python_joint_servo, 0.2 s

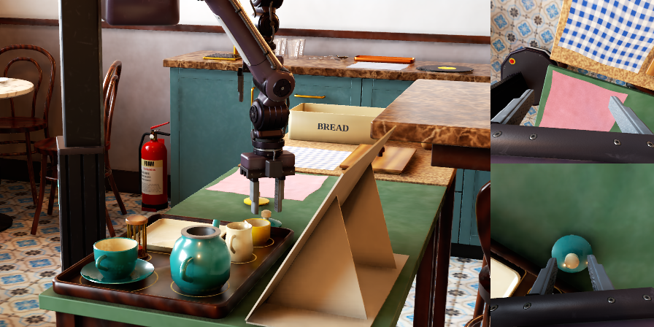R joints 25 84 -78 101 -38 -14 3, 263 -438 49, 0 0 -100, 99 12 0, 44. L joints 92 30 -115 109 -66 -6 55, 402 105 203, 0 0 -100, 93 -37 0, 110. Torso joints 899. Base. Camera -216 -2091 557, 24 94 -23, 97 -25 1
right.servo_j([0.429, 1.461, -1.357, 1.764, -0.668, -0.251, 0.044])
right.gripper.move(0.044)
left.servo_j([1.611, 0.531, -2.010, 1.902, -1.159, -0.099, 0.968])
left.gripper.move(0.110)
torso.move(0.899)
base.move(0.000, 0.000, 0.000)

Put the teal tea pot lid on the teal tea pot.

right.servo_j([0.415, 1.436, -1.366, 1.734, -0.634, -0.255, 0.031])
left.servo_j([1.611, 0.532, -2.010, 1.904, -1.159, -0.100, 0.969])
